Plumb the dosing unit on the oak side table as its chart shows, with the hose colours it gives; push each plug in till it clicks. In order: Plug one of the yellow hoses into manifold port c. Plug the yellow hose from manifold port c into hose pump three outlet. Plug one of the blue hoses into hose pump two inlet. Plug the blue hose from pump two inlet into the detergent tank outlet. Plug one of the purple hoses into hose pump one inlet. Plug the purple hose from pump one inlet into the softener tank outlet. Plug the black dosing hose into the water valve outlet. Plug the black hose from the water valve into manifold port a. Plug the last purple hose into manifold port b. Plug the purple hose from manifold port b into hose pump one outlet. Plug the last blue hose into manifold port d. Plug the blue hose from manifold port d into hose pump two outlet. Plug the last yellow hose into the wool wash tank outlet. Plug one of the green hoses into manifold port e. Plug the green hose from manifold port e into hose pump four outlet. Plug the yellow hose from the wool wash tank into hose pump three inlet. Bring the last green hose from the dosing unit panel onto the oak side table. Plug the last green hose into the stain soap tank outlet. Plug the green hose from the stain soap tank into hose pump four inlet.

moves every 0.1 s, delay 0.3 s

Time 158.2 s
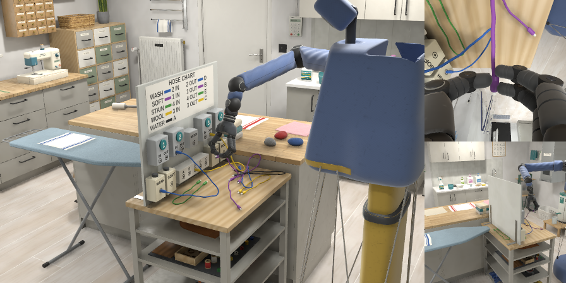C518 R503712856471591469578503437005t500484659i515508663m485514661e612608940

R498453515498518501500
R498453514499518500500
R498451515500518498500
R498453515500518497500e502474499
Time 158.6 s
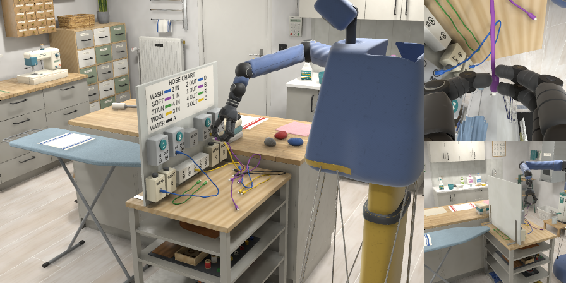C518 R502690864459587473556500417005t500484659i515508663m485514661e627600944

R497453514501519497500e498472498
R498453515501519497500e496471496
R498453515502518497500e495472496
R498457513502516497500e494475496
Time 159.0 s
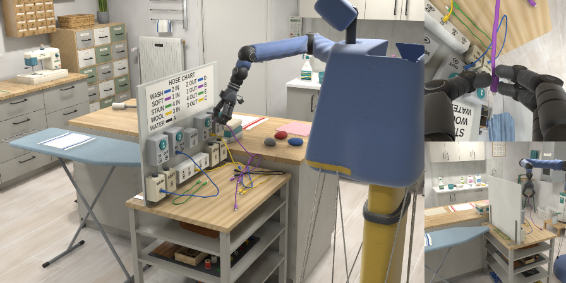C518 R501672871456588483534498406005t500484659i515508663m485514661e629592944

R498475506501509498500e495486497
hold
hold
hold
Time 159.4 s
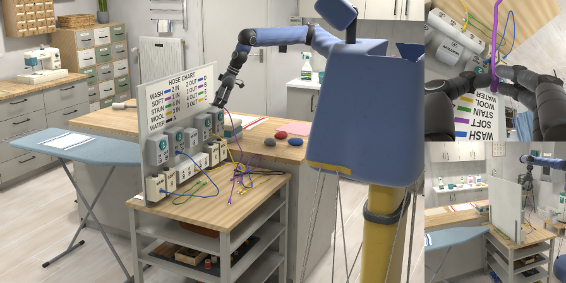C518 R501654877456589494510499400005t500484659i515508663m485514661e627580942

R499481504501508498500
R496465508502515497500e486475492
R490467503502518496500e477465487
R484481495501518496500e470461482
